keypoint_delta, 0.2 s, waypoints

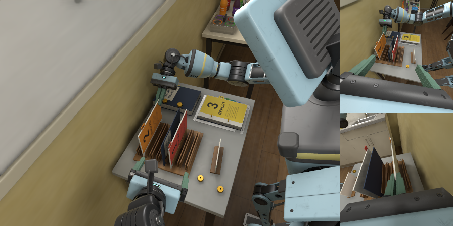R -94 735 709, -31 50 -81, -93 0 36, 3. L -52 567 300, 14 54 83, 94 20 -29, 110. Base. Camera 900, -5 75 66, 100 6 0

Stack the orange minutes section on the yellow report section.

R508459518491478492500478488 L500500500 B500500500
